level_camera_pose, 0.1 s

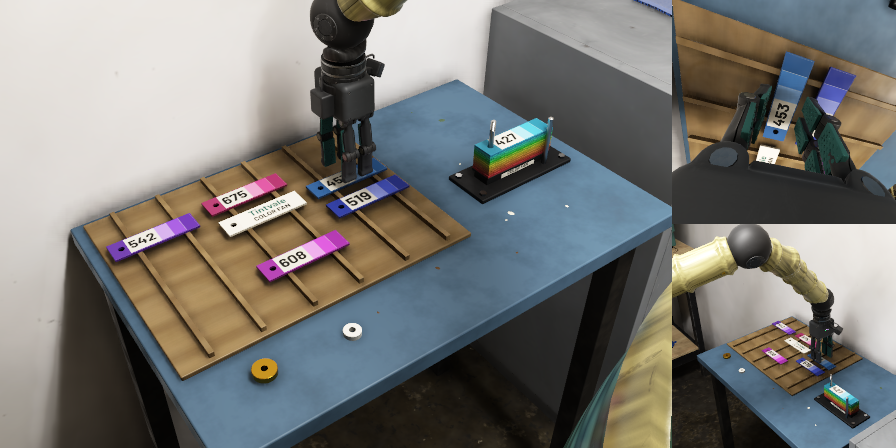R -7 666 959, 0 100 -1, 56 -1 -83, 43. Base. Camera 1500, -2 64 77, 100 3 0
R498667490500600499556499417043 B500500500

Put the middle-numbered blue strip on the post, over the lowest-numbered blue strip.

R499669490
